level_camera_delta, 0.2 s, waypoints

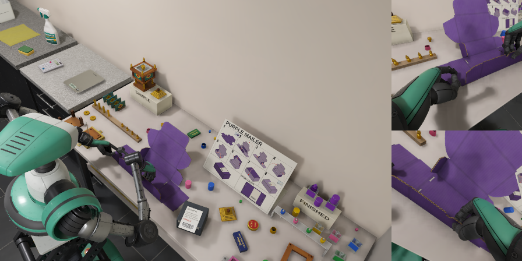R -194 1362 1004, -16 97 -19, 63 25 73, 0, tips 15 45 122, 18 57 125, 4 57 124, -12 56 123, -28 56 109. L -386 1388 1141, 35 81 -46, -78 -2 -63, 0, tips 32 -78 94, 29 -110 121, 5 -40 64, -10 -37 59, -22 -38 54. Base. Camera 2267, 4 71 71, 100 -5 0

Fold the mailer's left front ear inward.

R494502504506509494500t505528484i502478489m500496498r500498499l500501500 L492501500500503500500t501500501i500500500m500500500r500500500l500500500 B500500500
